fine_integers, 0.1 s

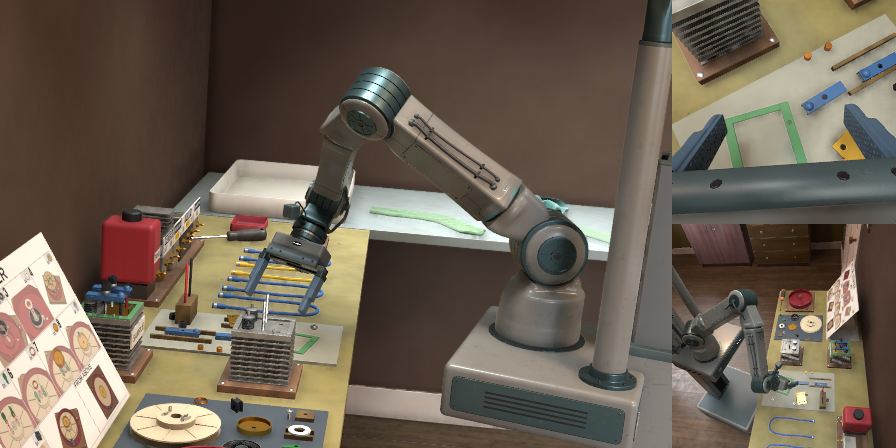R 546 8 912, 16 61 -78, 98 -17 8, 110. Base. Camera -163 1778 1533, 31 -92 -24, -94 -34 8
54629,766,91183,-20075,-17364,-7799,11000,0,0,0

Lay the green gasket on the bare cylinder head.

53518,386,88628,-19546,-18448,-6483,11000,-24,0,2
